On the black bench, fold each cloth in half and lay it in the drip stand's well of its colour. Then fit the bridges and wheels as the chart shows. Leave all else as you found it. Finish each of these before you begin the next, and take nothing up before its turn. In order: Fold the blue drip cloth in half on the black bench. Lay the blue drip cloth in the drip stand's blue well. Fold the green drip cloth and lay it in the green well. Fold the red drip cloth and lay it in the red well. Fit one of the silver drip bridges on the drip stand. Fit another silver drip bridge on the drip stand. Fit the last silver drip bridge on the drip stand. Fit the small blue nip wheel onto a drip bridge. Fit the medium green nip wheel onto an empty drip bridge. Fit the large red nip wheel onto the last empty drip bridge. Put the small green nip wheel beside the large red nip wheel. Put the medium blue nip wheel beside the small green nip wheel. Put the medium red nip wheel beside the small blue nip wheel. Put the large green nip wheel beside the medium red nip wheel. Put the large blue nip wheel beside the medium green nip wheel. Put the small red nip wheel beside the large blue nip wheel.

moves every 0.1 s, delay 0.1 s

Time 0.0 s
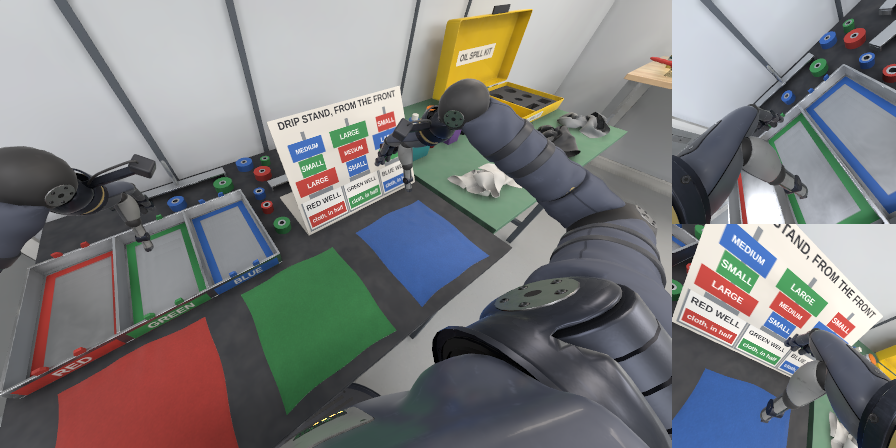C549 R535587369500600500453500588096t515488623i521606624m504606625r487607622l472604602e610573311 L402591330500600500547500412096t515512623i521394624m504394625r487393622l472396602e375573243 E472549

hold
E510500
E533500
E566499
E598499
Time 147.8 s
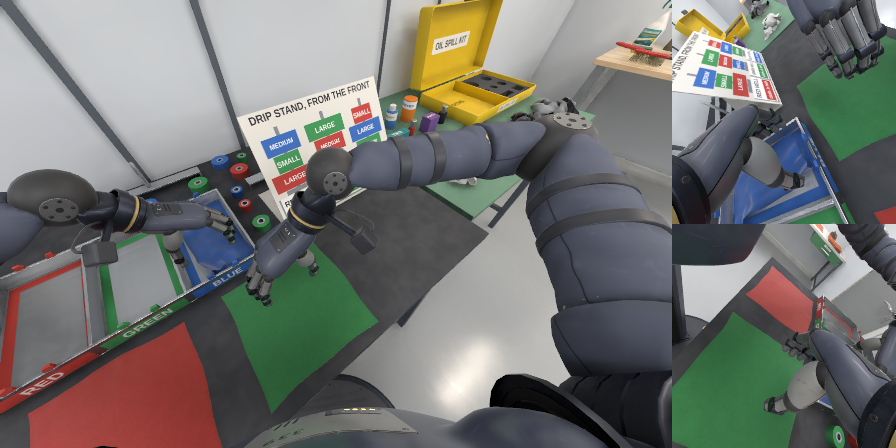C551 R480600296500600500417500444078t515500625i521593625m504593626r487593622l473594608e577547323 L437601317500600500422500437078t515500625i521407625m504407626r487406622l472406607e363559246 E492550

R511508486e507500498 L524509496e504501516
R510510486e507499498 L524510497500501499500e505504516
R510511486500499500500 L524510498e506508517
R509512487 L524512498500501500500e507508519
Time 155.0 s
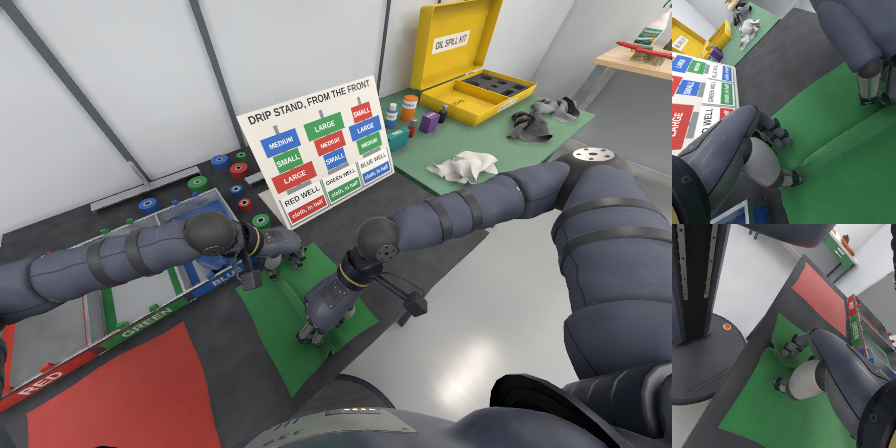C551 R498623285500600500420500441038t515534624i521582626m504592625r487548622l472550609e591556318 L473623320501600500419501441039t515496624i521444625m504441625r487451622l472449609e379575275 E492550

Rt500503501 Li500505500m500505500
Rt500503500 Li500506500m500505500
R500501500t500505500 Li500507499m500505500
Rt500506500 Li500508498m500505500
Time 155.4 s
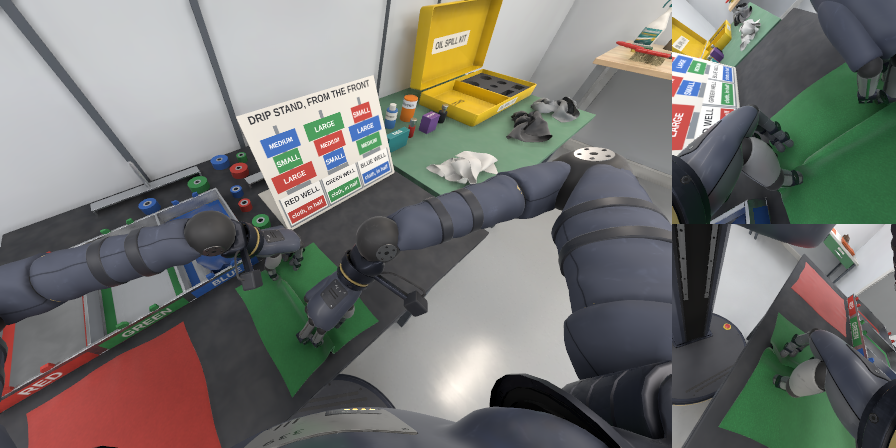C551 R498623286500600500420500441036t515536625i521582626m504592625r487546622l472549609e591556318 L473623320501600500419501441034t515496624i521447626m504448625r487453622l472451609e379575275 E492550

Li500506498m500505500
Rt500505499m500499501r500506501l499504501 Lt500490500i500502499m500501500
Rt501512496i500495500m500497501r500533500l498525502 Lt501478499i500504499m500503499
Rt502520492i500491499m500494500r500533500l501533500 Lt501470497i499507497m501505497
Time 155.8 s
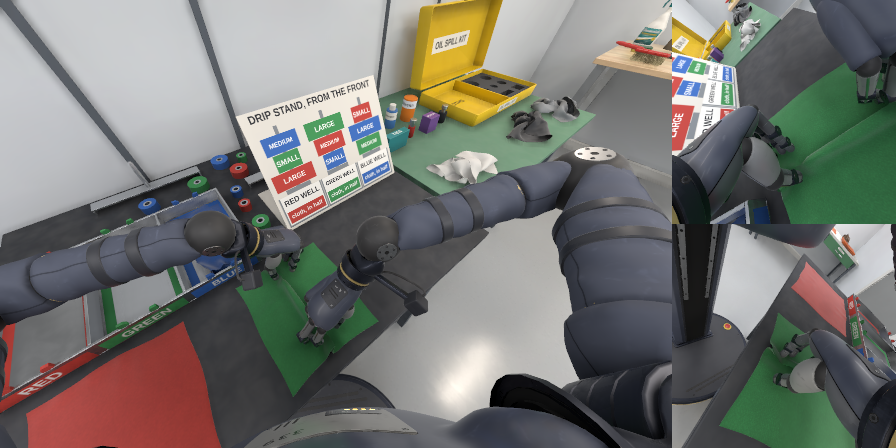C551 R498623286500600500420500441032t515539625i521581626m504592625r487555623l470555611e591556318 L473623320501600500419501441021t515488624i521456623m504449626r487453622l472451609e379575275 E492550

Rt502524489i500488498m500493499r501526499 L499502500500500500500t502469495i499509496m501509497
Rt501517492i500490498m500493499r501509499l503512498 Lt501477495m501509497
Rt501508496i500493499 Lt501483496i500504498
Rt500503500i500495500m500496500r501501500l500499499 Lt501484495
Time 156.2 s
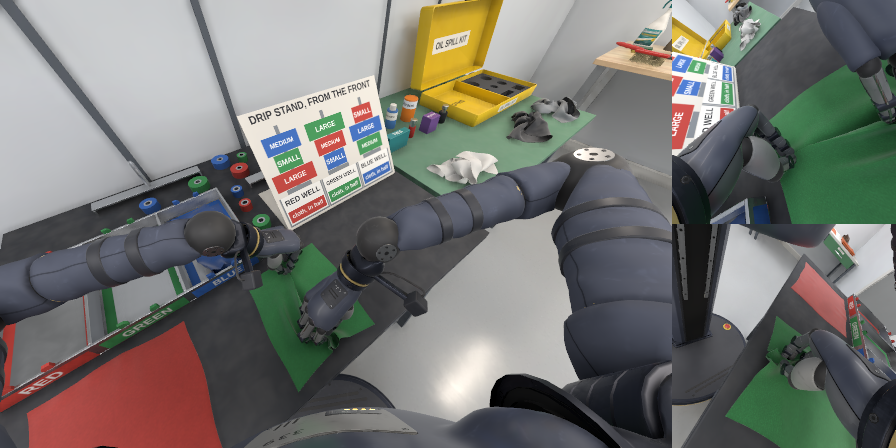C551 R498623286500600500420500441004t517560617i521572624m504586625r487577621l473581610e591556318 L473623320501600500419501441000t516470623i519461621m504455625r487453622l472451609e379575275 E492550

Rt500504499i500494499m500496500
Rt500504499r500501500l500499500 Lt501483495
hold
Rt500504499
hold
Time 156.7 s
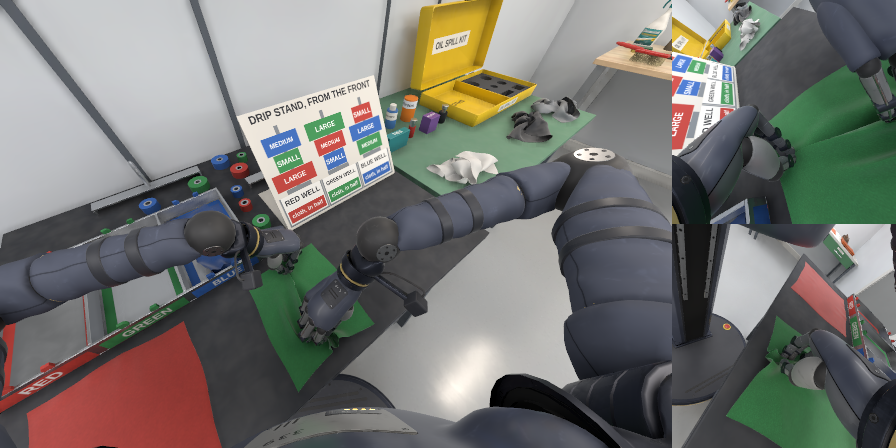C551 R498623286500600500419500441002t517561618i521573625m505584625r487576621l473580609e591556318 L473623320501600500419500441000t516470623i520461621m504455625r487453622l472451609e379575275 E492550

hold
Ri500492499r501501500l500499500
Rm500497500
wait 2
R500499500t500504498 L501500501
R500497500i499491498 L501498501
R501494500m499497500 L501495500
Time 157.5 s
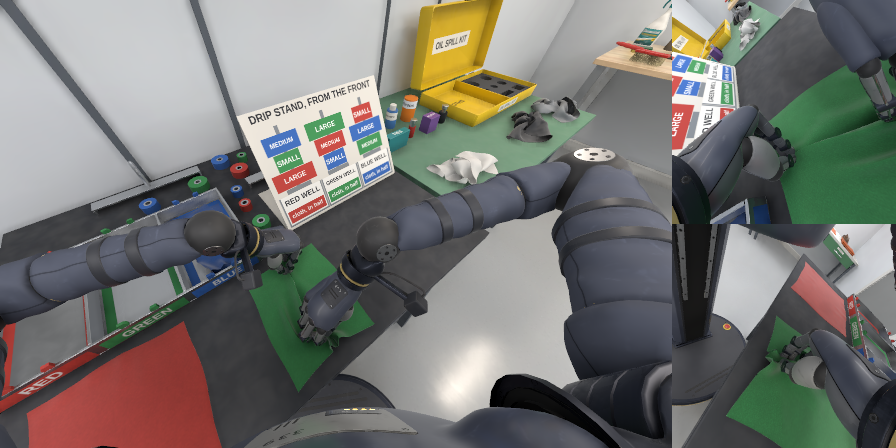C551 R498623285500600500420500441002t517562618i521574625m505583625r487575621l473579609e591556318 L473622320500600500419500441000t516469623i520460621m504455625r487453622l472451609e379574275 E492550

R501492500r500501501l500499500 L500492500t501484495
R500491500e499493500 L500491500
R499491500e499491501 L500491501m500503498
R499492500 L500492500
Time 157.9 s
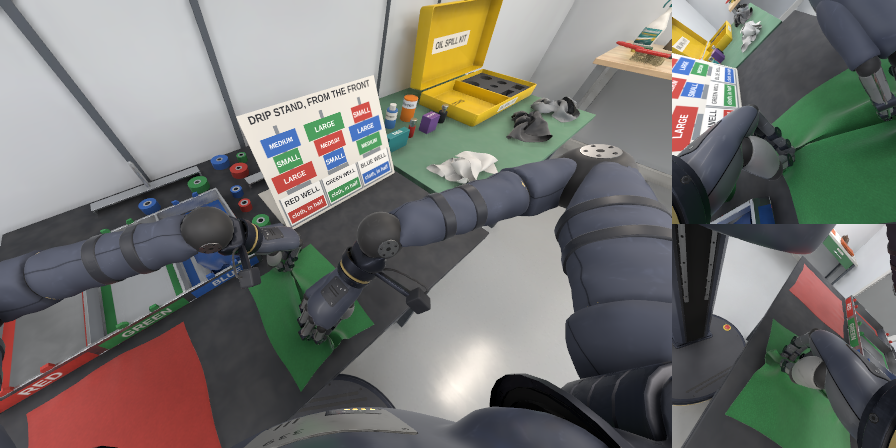C551 R498620285500600500420500441001t517562618i521574625m504582625r487576622l473578609e591554318 L473620320501600500419501441000t515467623i521460622m505456624r487453622l472451609e379573275 E492550

R500492500 L500492500500500501500t502485495
R500492500 L500492500
R500493500 L500493500
R500495499 L500495500
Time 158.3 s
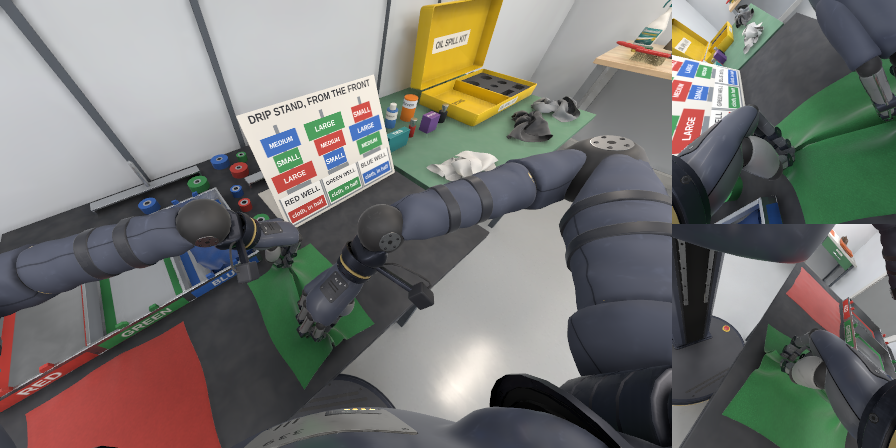C551 R498615285500600500420500441001t517562618i521574625m504581625r487576622l473578609e592551318 L473616320500600500419500441000t515467623i521459622m504456624r487453622l472451609e379571276 E492550

R500497499 L500497500
hold
R501499500 L500499500
hold
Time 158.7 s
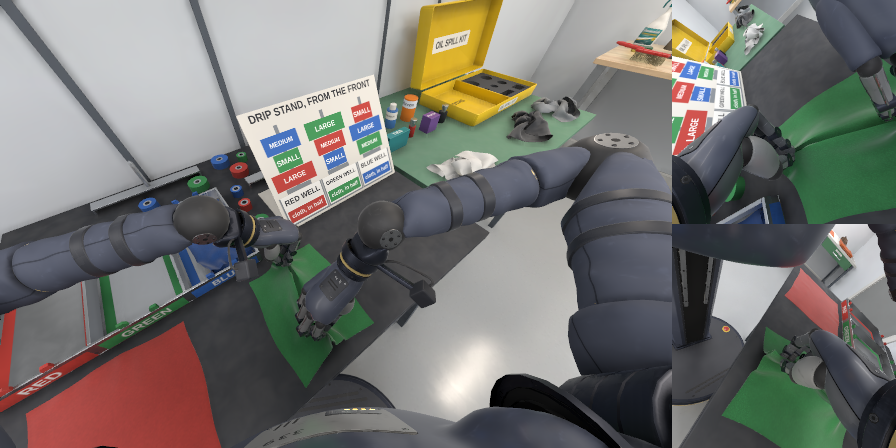C551 R498614285500600500420500441001t517562618i521574625m504581625r487576622l473578609e592551317 L473614320500600500419500441000t515467623i521459622m504456624r487453622l472451609e379571276 E492550

R500500500 L500500500
L500500500
R500497500 L500497500
R500494500 L500494500
R500490499 L500490500
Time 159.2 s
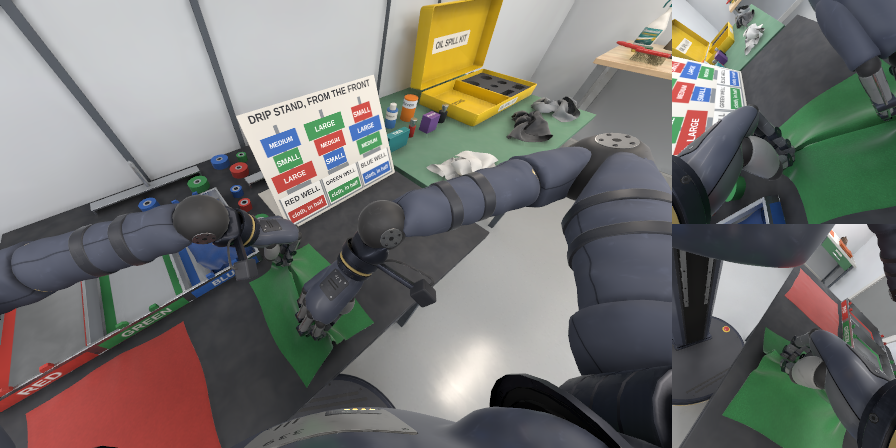C551 R498613285500600500420500441001t517562618i521574625m504581625r487576622l473578609e592550317 L473613320500600500419500441000t515467623i521459622m504456624r487453622l472451609e379570276 E492550

R500487499 L500487500e500490502
R500486500 L500486500
R500486500 L500486500
R500486500 L500486500
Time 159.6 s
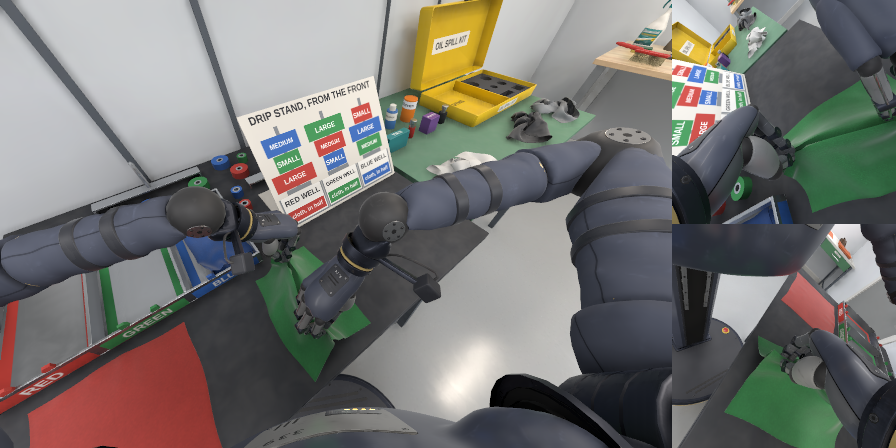C551 R498609285500600500420500441001t517562618i521574625m504581625r487576622l473578609e593548317 L473609320500600500419500441000t515467623i521459622m504456624r487453622l472451609e379567277 E492550

R500486500 L500485500
R500486500 L500486500
R501486500 L500486500
R500486500 L500486500
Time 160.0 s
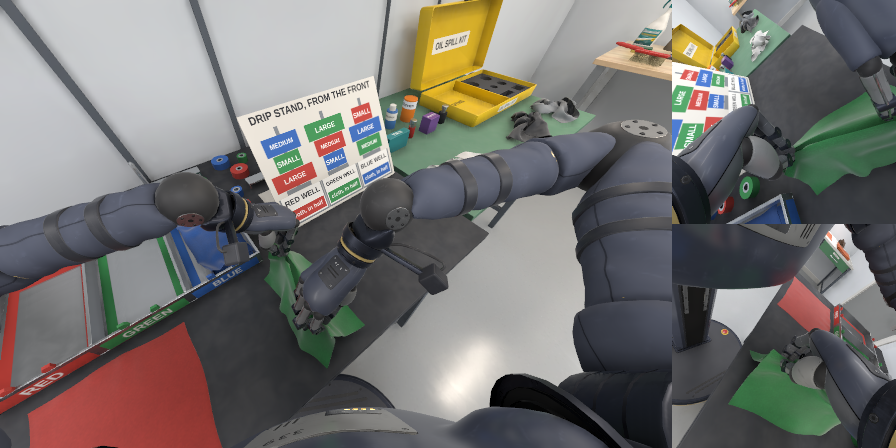C551 R498603285500600500420500441001t517562618i521574625m504581625r487576622l473578609e593546317 L473603320500600500419500441000t515467623i521459622m504456624r487453622l472451609e379565278 E492550

R500486499 L500485500
R500486499 L500486499
R500487500 L500486500
R500486500e501489498 L500486500
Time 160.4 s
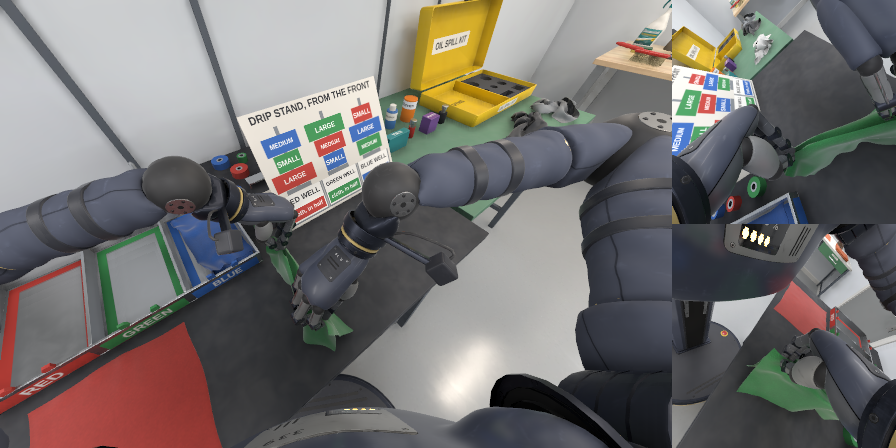C551 R498596285500600500420500441001t517562618i521574625m504581625r487576622l473578609e594542316 L473596320500600500419500441000t515467623i521459622m504456624r487453622l472451609e379561279 E492550

R500486500 L500486500
R500486500 L500486500
R500486500 L500486500
R500488500 L500487500
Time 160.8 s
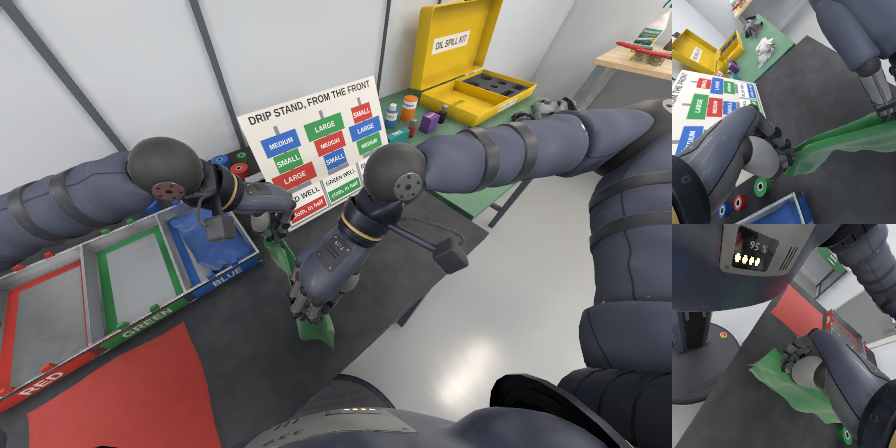C551 R498590285500600500420500441001t517562618i521574625m504581625r487576622l473578609e594538315 L473590320500600500419500441000t515467623i521459622m504456624r487453622l472451609e380558280 E492550

R500490500 L500489500
R500492500 L500492500
R500494499 L500494500
R500497499
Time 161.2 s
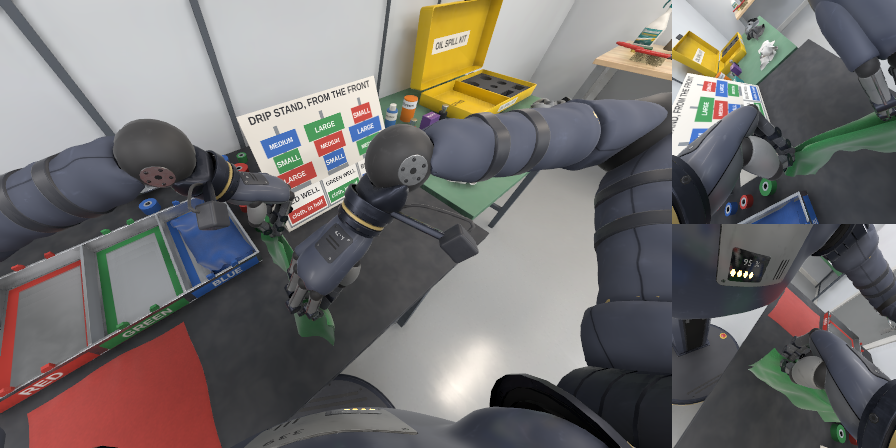C551 R498586285500600500420500441001t517562618i521574625m504581625r487576622l473578609e594537315 L473586320500600500419500441000t515467623i521459622m504456624r487453622l472451609e380557280 E492550

hold
hold
hold
R500500500
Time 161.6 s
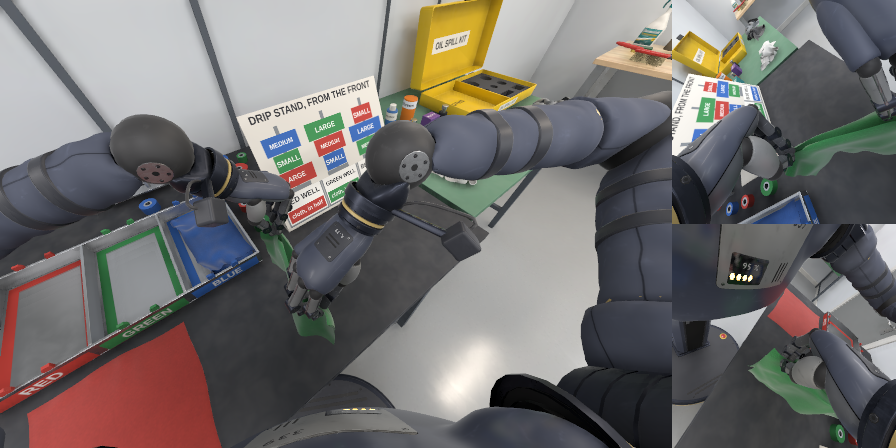C551 R498585285500600500420500441001t517562618i521574625m504581625r487576622l473578609e594537315 L473585320500600500419500441000t515467623i521459622m504456624r487453622l472451609e380557280 E492550

hold
hold
hold
hold
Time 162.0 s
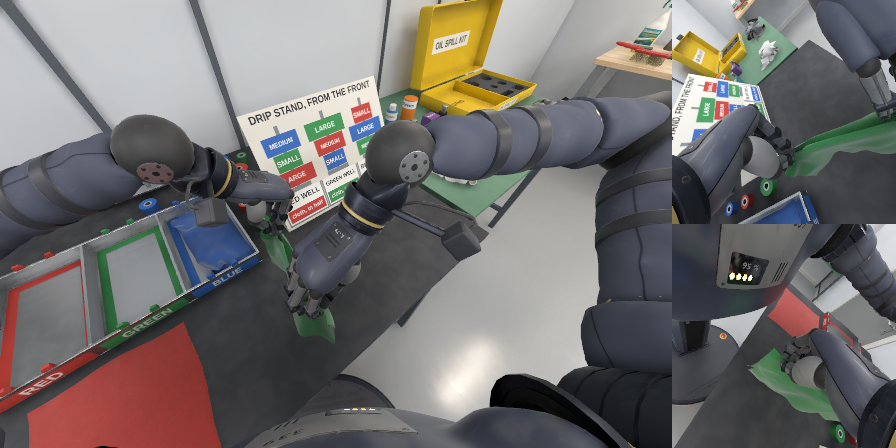C551 R498585285500600500420500441001t517562618i521574625m504581625r487576622l473578609e594537315 L473585320500600500419500441000t515467623i521459622m504456624r487453622l472451609e380557281 E492550

hold
R500498500 L500498500
R500496500 L500496500
R500493500501500501500 L500493500
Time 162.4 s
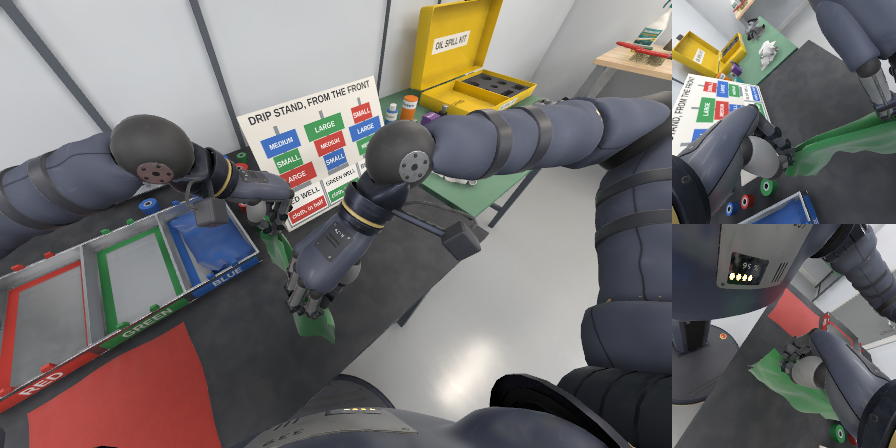C551 R498585285500600500420500441001t517562618i521574625m504581625r487576622l473578609e594536315 L473585320500600500419500441000t515467623i521459622m504456624r487453622l472451609e380556281 E492550

R500492499 L500492500e499493500
R501492499 L500492500
R501493500 L500493500
R500495500 L500494500
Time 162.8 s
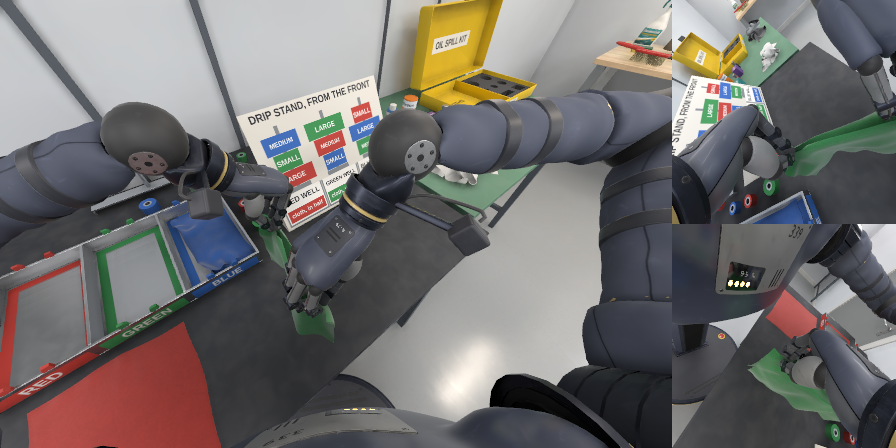C551 R498581285499600501420500441001t517562618i521574625m504581625r487576622l473578609e594535314 L473581320500600500419500441000t515467623i521459622m504456624r487453622l472451609e380553281 E492550

R499497500 L500496500
R500498500
hold
hold
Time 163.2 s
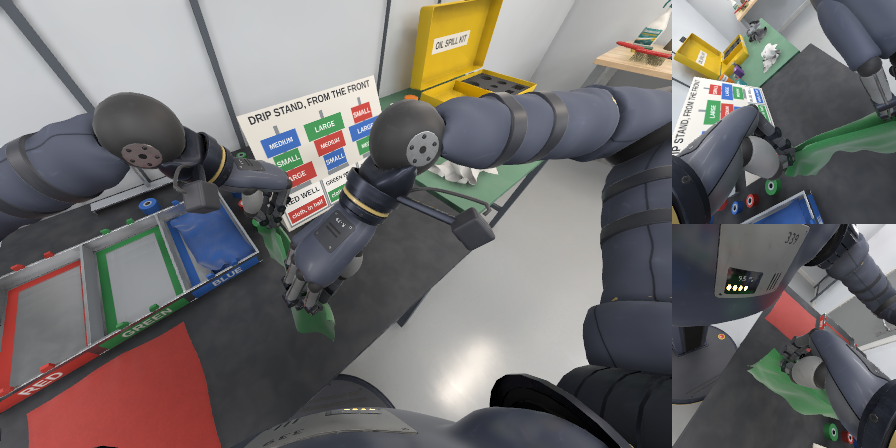C551 R498580285499600501420500441001t517562618i521574625m504581625r487576622l473578609e594535314 L473580320500600500419500441000t515467623i521459622m504456624r487453622l472451609e380553281 E492550

hold
B501500503
B503500512
B506500526
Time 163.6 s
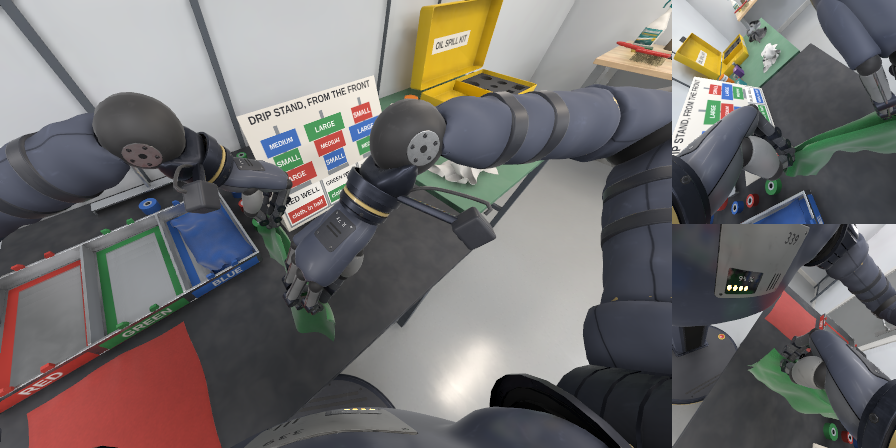C551 R498580285499600501420500441001t517562618i521574625m504581625r487576622l473578609e594535315 L473580320500600500419500441000t515467623i521459622m504456624r487453622l472451609e380553281 E492550

R498500500 B510500541
B513501554
L497501501 B515501563
L498500500500499500500 B516501568
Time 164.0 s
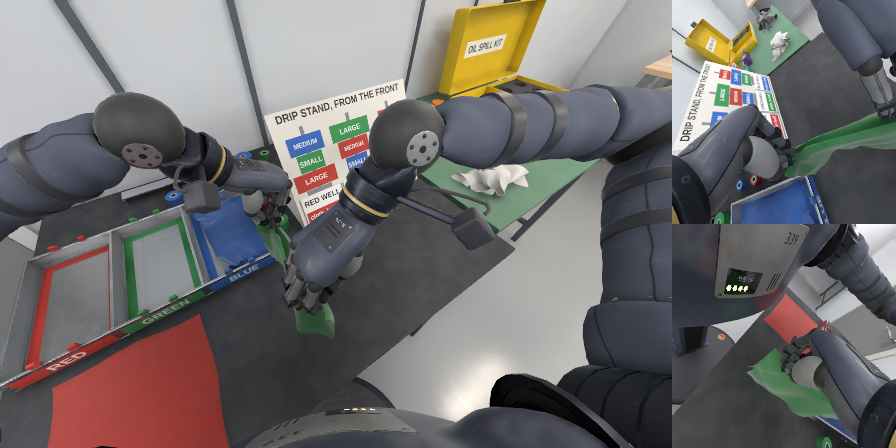C551 R498580285499600500420500441001t517562618i521574625m504581625r487576622l473578609e591534317 L473580320500600500419500441000t515467623i521459622m504456624r487453622l472451609e378553279 E492550

B517501571
R500500499500499500500 B517501572
B516501568
B515501562
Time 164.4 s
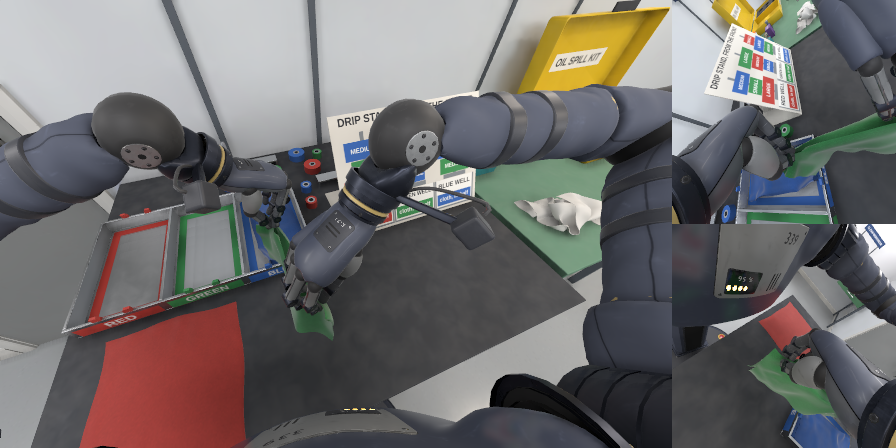C551 R498580285499600500420500440001t517562618i521574625m504581625r487576622l473578609e591535317 L473580320500600500420500440000t515467623i521459622m504456624r487453622l472451609e378553279 E492550

B513501553
Rt501505498 B510501541
B507500528
B503500513
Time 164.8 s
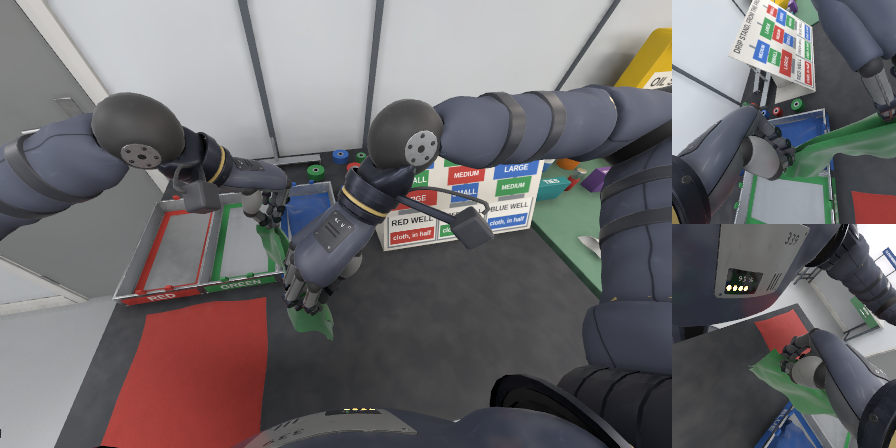C551 R498580285499600500420500440000t517562618i521574625m504581625r487576622l473578609e593535315 L473580319500600500420500440000t515467623i521459622m504456624r487453622l472451609e380553280 E492550

R502500500t501505498i500488498m500497500r500498500l500497500 L502500500500501500500
hold
R501499499500501500500 L501499500500500500500
Ri500487497m500498499 L500500500
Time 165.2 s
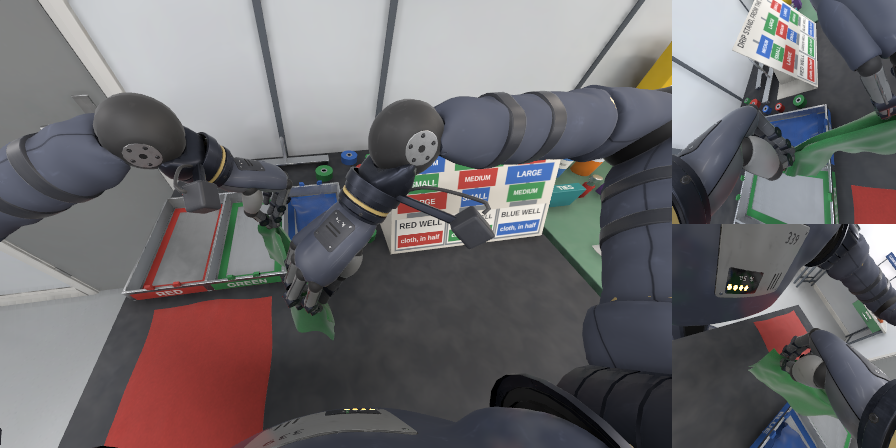C551 R498580285499600500420500440000t517563618i521575626m504579625r487573622l472576609e594535314 L473580320500600500419500441000t515467623i521459622m504456624r487453622l472451609e380553281 E492550

Rt500505497r500499500
R500500500 L500500500
hold
hold
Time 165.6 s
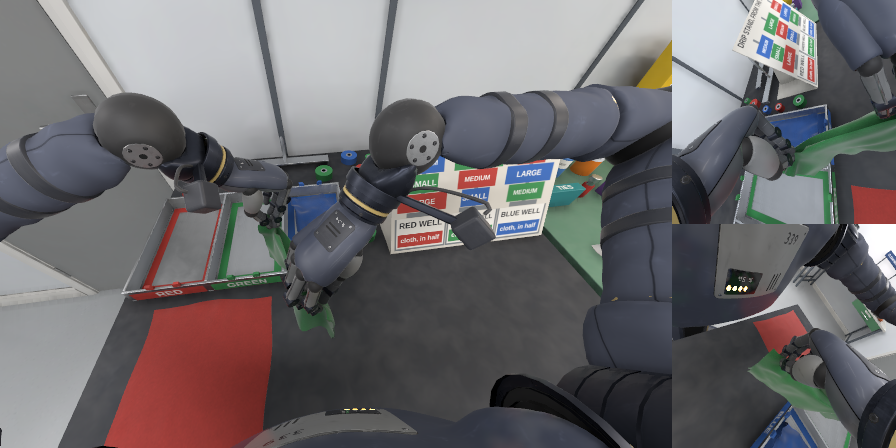C551 R498580285499600500419500441000t517563618i521574625m504579624r487572622l472575609e594535314 L473580320500600500420500440000t515467623i521459622m504456624r487453622l472451609e380553281 E492550

hold
hold
hold
hold
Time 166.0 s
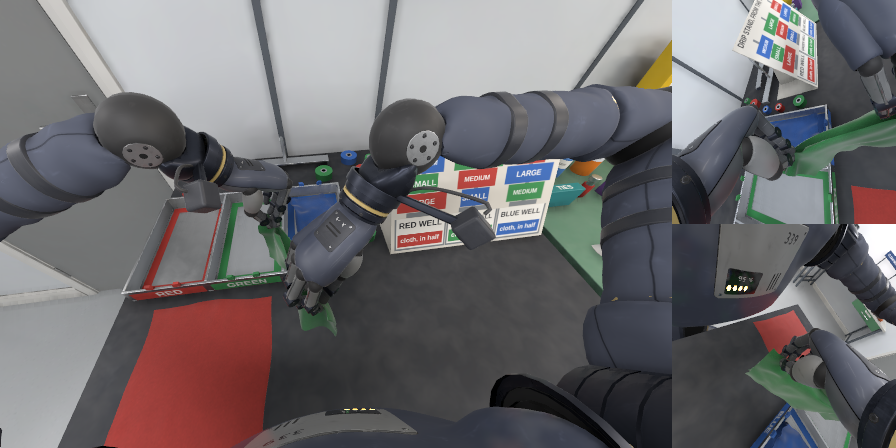C551 R498580285499600500419500441000t517563618i521574625m504579624r487572622l472575609e594535314 L473580320500600500420500440000t515467623i521459622m504456624r487453622l472451609e380553281 E492550

hold
hold
hold
hold
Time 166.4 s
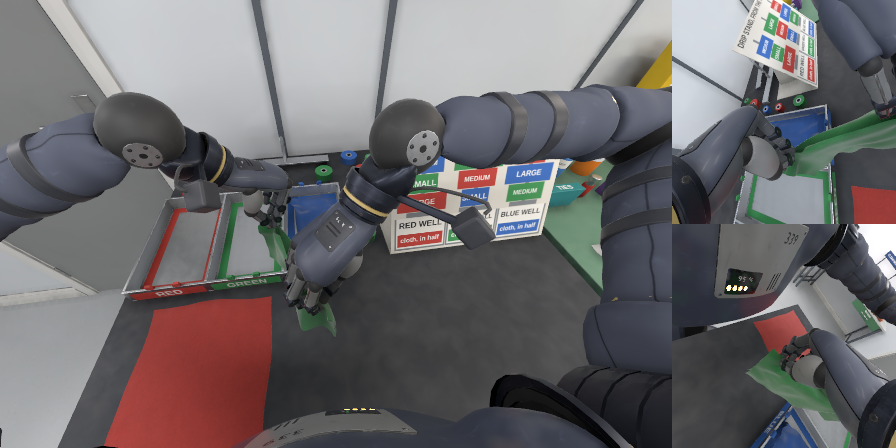C551 R498580285499600500419500441000t517563618i521574625m504579624r487572622l472575609e594535314 L473580320500600500420500440000t515467623i521459622m504456624r487453622l472451609e380553281 E492550

hold
hold
hold
hold
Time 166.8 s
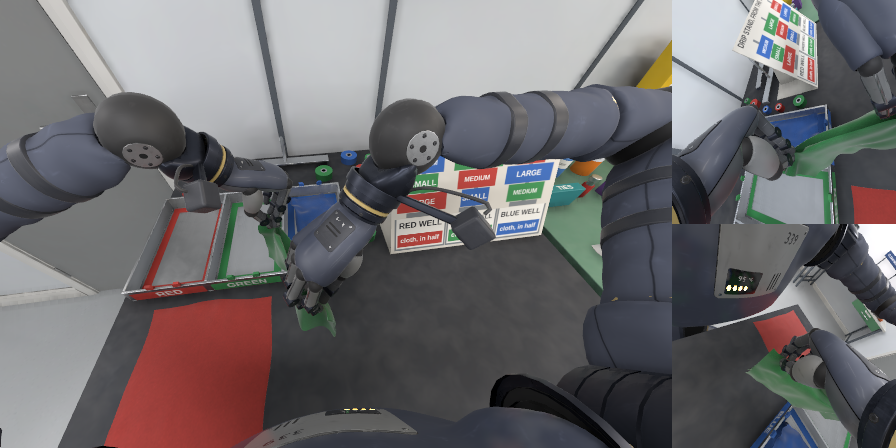C551 R498580285499600500419500441000t517563618i521574625m504579624r487572622l472575609e594535314 L473580320500600500420500440000t515467623i521459622m504456624r487453622l472451609e380553281 E492550

hold
hold
hold
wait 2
R499500504500501500500 L500500505500501500500
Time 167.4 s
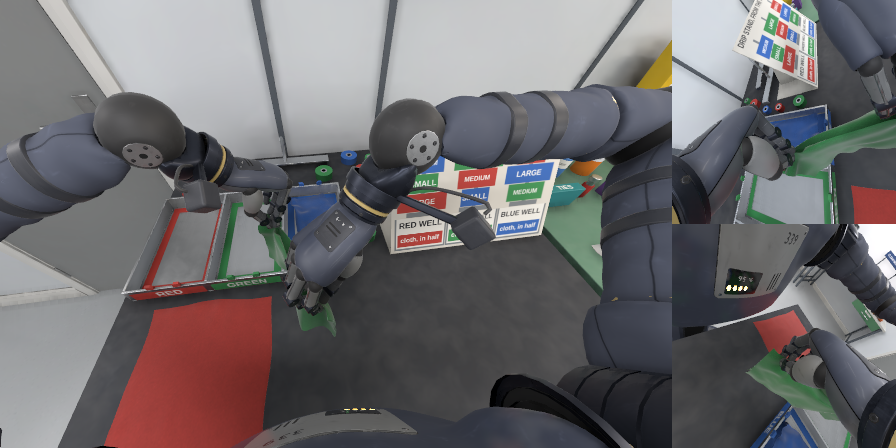C551 R498580285499600500419500441000t517563618i521574625m504579624r487572622l472575609e594535314 L473580320500600500420500440000t515467623i521459622m504456624r487453622l472451609e380553281 E492550

R497500508500503500500 L500500510500503500500
R496500513500504500500 L500500516500504500500
R495500516500505500500 L500500520500505500500
R494500517500506500500 L500500522500506500500
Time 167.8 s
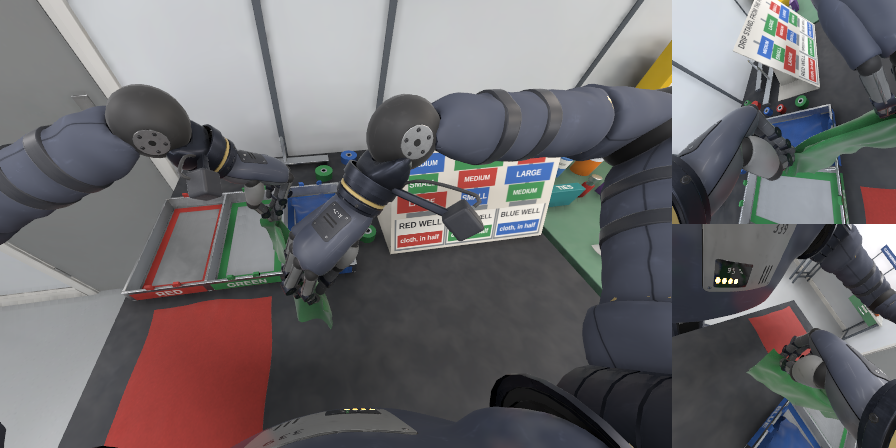C551 R497580291500600500416500446000t517563618i521574625m504579624r487572622l472575609e594535314 L473580326500600500416500445000t515467623i521459622m504456624r487453622l472451609e382554283 E492550

R494500517500506500500 L500500522500506500500
R494500518500506500500 L500500522500506500500
R494500518500506500500e498496500 L501500522501506500500
R494500518500506500500e497495500 L500499521501506500500
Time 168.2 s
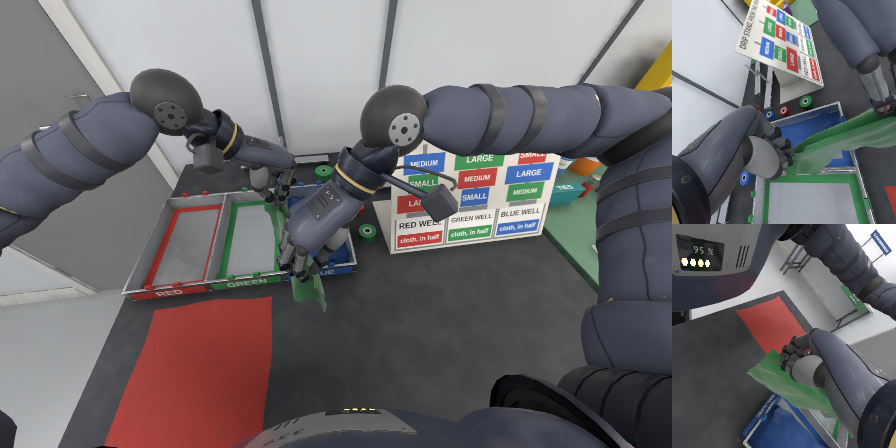C551 R494580298500600500411500454000t517563618i521574625m504579624r487572622l472575609e593535315 L473580336500600500412500453000t515467623i521459622m504456624r487453622l472451609e386555287 E492550

R494499518500506500500e497498501 L500499521500505500500
R494499518501506500500 L500500522500505500500
R493500518501505500500 L501500522501506500500
R493500518500505500500 L501500522501506500500
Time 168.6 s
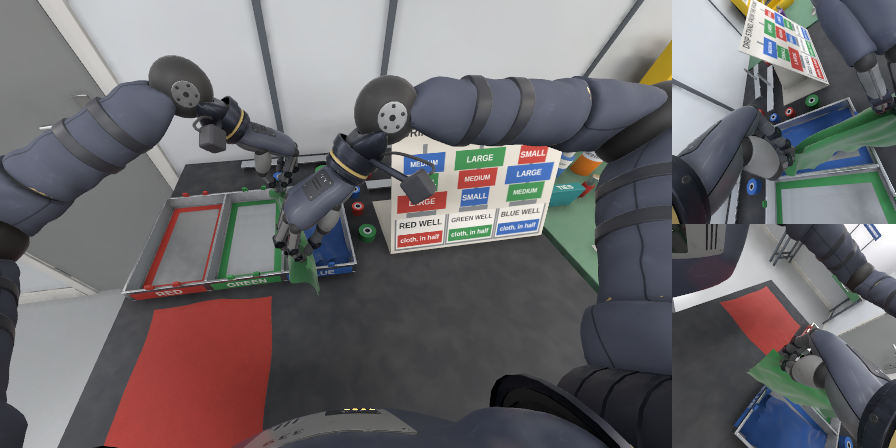C551 R491580306500600500408500461000t517563618i521574625m504579624r487572622l472575609e591534316 L474580345500600500408500461000t515467623i521459622m504456624r487453622l472451609e391556292 E492550

R493500518500506500500 L500500522500506500500
R493500519500506500500 L500500522500506500500
R493500519500506500500 L501500522500506500500
R493500521500506500500 L500500524500506500500e517494512
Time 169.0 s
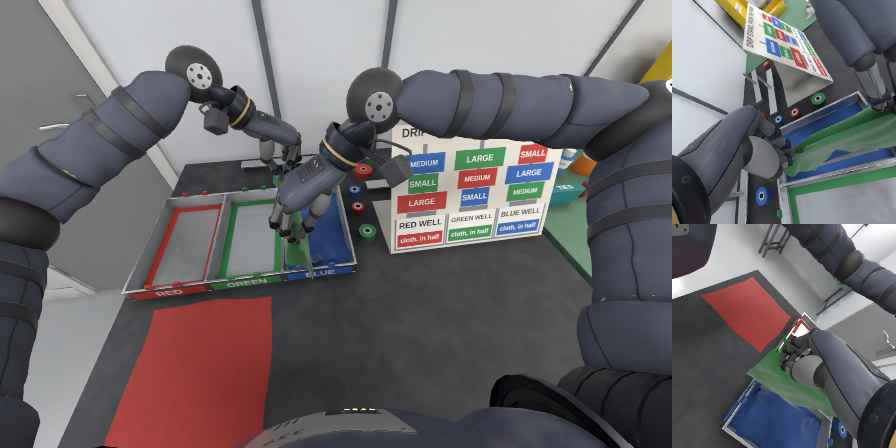C551 R488580315500600500405500470000t517563618i521574625m504579624r487572622l472575609e589535317 L474580355500600500405500470000t515467623i521459622m504456624r487453622l472451609e398556297 E492550

R492500524500506500500e493498503 L500500527501506500500
R491500524500506500500e493495503 L500500528501506500500
R491501523501506501500 L500501526500506500500
R493502519501506500500 L500502521500506500500
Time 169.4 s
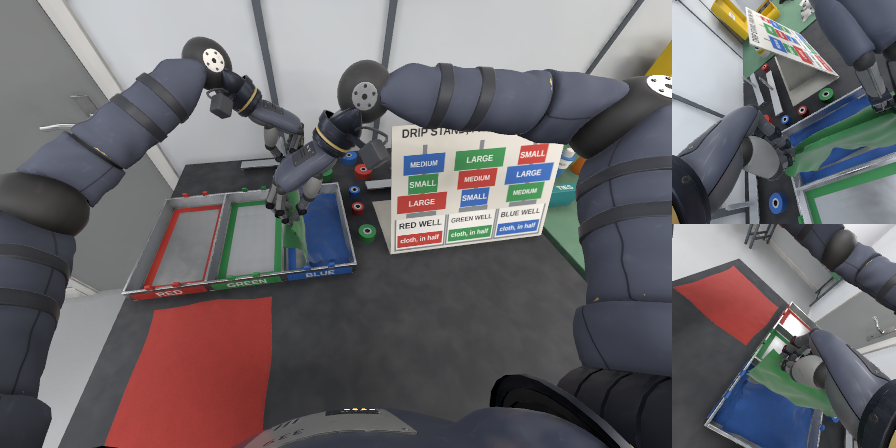C551 R484580325500600500402500479000t517562618i521574625m504579624r487572622l472575609e585534319 L474581367500600500402500479000t515467623i521459622m504456624r487453622l472451609e407554302 E492550

R495502514500506500500 L501502516501506500500
R497505508500504500500 L501505509
R499510502500502500500 L501509503501502501500
R500515500 L500514500
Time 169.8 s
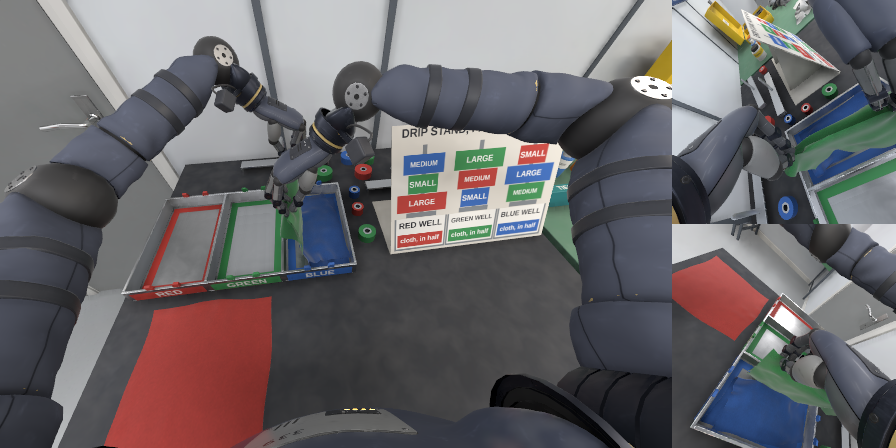C551 R483583329500600500401500485000t517562618i521574625m504579624r487572622l472575609e583535319 L474583372500600500401500485000t515467623i521459622m504456624r487453622l472451609e413554305 E492550

R501517500 L500518500500500500500
R501516500 L500517500
R501511499 L500512500
R501506499
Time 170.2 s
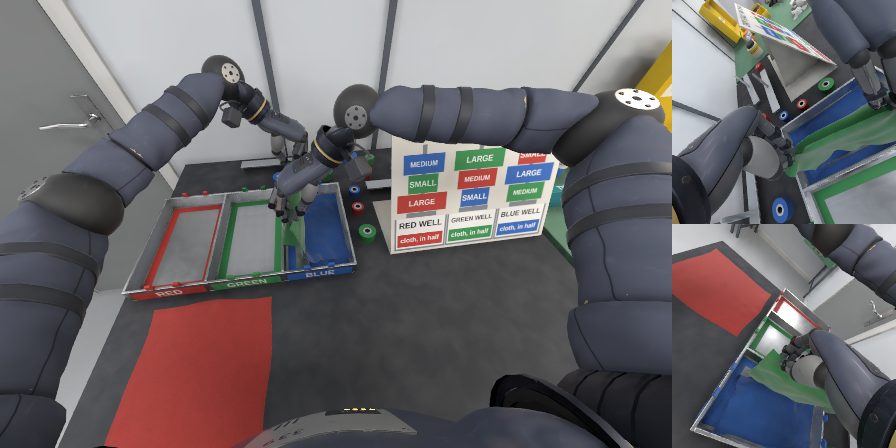C551 R483589329500600499401500485000t517562618i521574625m504579624r487572622l472575609e584538320 L474589372500600500401500485000t515467623i521459622m504456624r487453622l472451609e412557304 E492550

hold
hold
L500500500
hold
